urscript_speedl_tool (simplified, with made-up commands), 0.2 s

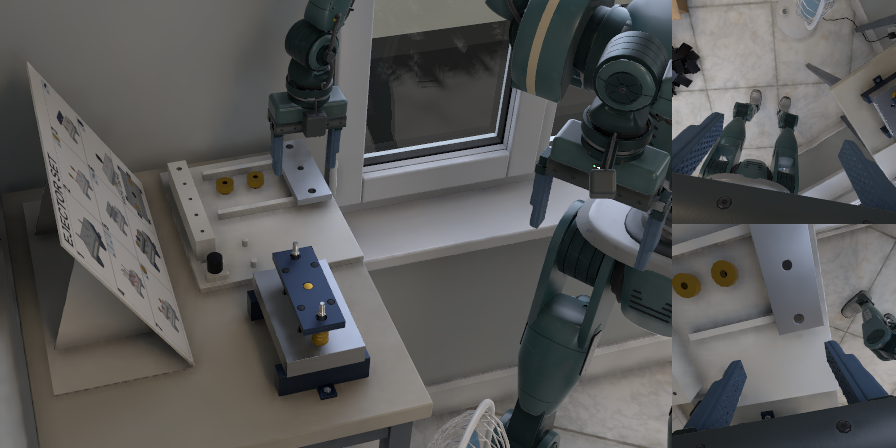R -8 1059 1383, -3 100 -3, 95 4 31, 76. L 304 782 909, 0 100 0, -85 0 53, 110. Base. Camera 1171, 3 65 76, 100 -4 0

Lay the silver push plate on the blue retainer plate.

right: speedl(in_tool([0.215, 0.062, 0.065, 0.02, 0.01, 0.00]), a=5)
right: rq_move(79)
left: speedl(in_tool([0.000, 0.000, 0.000, 0.00, 0.00, 0.00]), a=5)
left: rq_move(0)
set_base([0.000, 0.000, 0.00])
